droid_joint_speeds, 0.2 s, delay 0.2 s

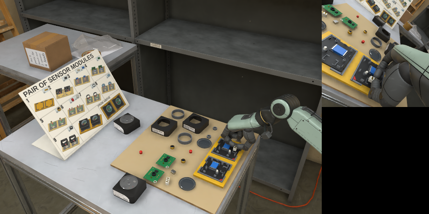R joints 32 -11 116 11 -68 -17, 466 -179 41, 3 -1 -100, 96 -28 4, 0, tips 22 44 128, 25 68 131, 8 54 76, -14 51 68. Torso joints 832. Base. Camera 416 696 829, 30 -76 -58, -94 -34 -3

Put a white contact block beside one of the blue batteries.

[0.01, -0.02, -0.02, 0.01, 0.03, -0.01, 1.00, 0.000, 0.000, 0.000, 0.000, 0.000, 0.000, 0.000, 0.000, 0.000, 0.000, 0.000, 0.000, 0.000, 0.000, 0.000, 0.00]
